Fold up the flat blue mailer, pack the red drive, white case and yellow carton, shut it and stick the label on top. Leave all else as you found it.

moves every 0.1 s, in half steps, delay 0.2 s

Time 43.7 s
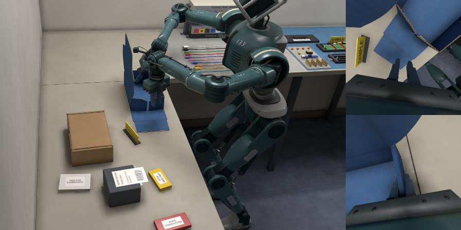C535 R474765703453588490479500598011e525700777 L500746625503600500569498573014e554690575

R500542500 L499530436499414502500
R500544500 L498534440499422502500
R500546500 L497542444499432502500
R500548500 L498554462499460502500
R500550500 L497562483
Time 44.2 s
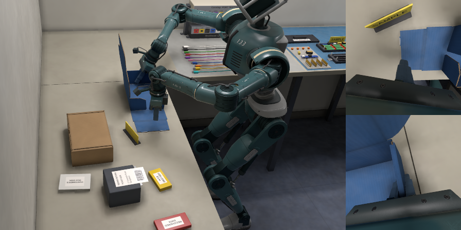C535 R474766703454588491480500598010e525700776 L501754609500600500497500600000e562694566

R500550500 L496554495
L496538499
L494528501
L494522501
L496514499
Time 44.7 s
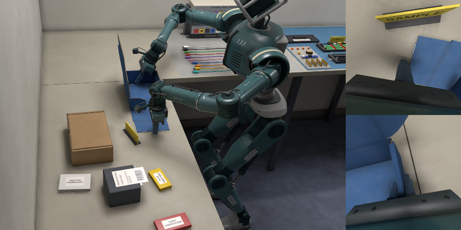C535 R475766703455589491480500598010e525701776 L501767603499600500480500598000e564700565

L496516499
hold
hold
R498554499
R498560499
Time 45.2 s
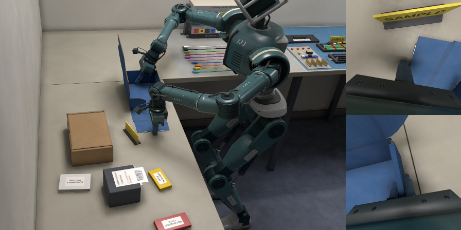C535 R475766703456589491480500598010e525701776 L501768603499600500480500598000e564700565

R498562499
hold
hold
R498522503
R497490508
R493484507
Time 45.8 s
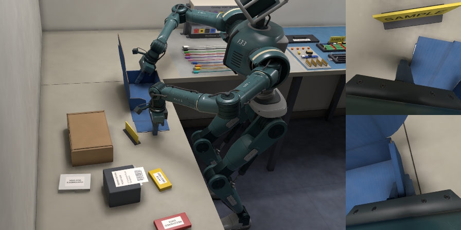C535 R475766703456589491480500598010e524701776 L501768603499600500480500598000e564700565

R493488503 L497516498500498500500
hold
R497502498
R497514498
R498524499
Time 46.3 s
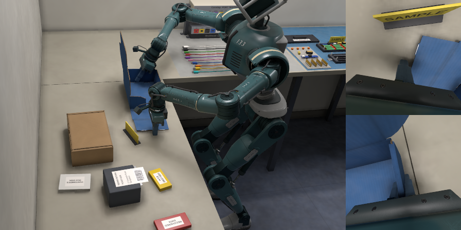C535 R475764704455589491479499598009e525700778 L501768603500600500479500598000e564700565

R500532500
R500540500
R502550501
R503556502
R503556502
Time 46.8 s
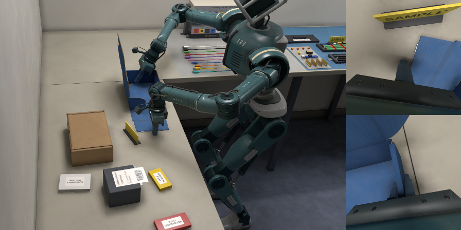C535 R474766704455589490479500598009e525701777 L501768603499600500479500598000e564700565

hold
hold
R500558503
R500562503
hold
